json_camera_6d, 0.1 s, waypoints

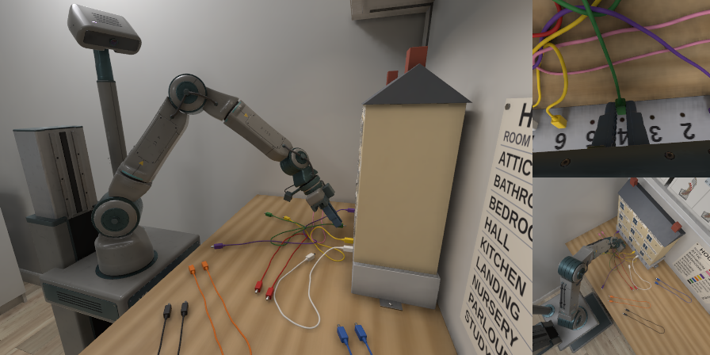R 216 134 805, 59 81 3, 31 -26 91, 11. Base. Camera 1268, -2 -96 -26
{"arm": {"position": [0.216, 0.134, 0.805], "rotation": [-0.748, 0.523, 0.409, 0.314, -0.264, 0.912], "gripper": 0.011}, "base": [0.000, 0.000, 0.000]}

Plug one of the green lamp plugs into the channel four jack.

{"arm": {"position": [0.219, 0.137, 0.805], "rotation": [-0.747, 0.524, 0.409, 0.314, -0.265, 0.912], "gripper": 0.000}, "base": [0.000, 0.000, 0.000]}
